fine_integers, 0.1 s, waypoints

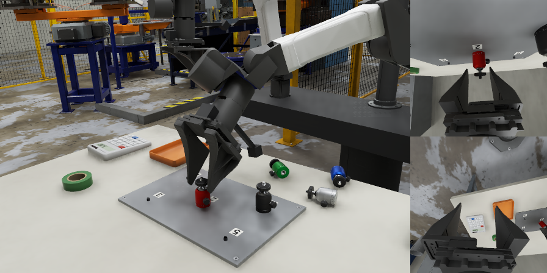R 357 -351 180, 7 -1 -100, 19 98 1, 75. L 628 2 51, 76 11 -64, -14 99 0, 47. Camera 973 473 354, -57 -75 -34, -78 62 -5
35746,-35067,18047,2893,30581,-23,7500,62773,223,5070,-1619,22624,756,4679

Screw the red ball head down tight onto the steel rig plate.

35736,-35053,18055,2829,30644,-74,7500,62888,292,4703,-766,22640,688,2931
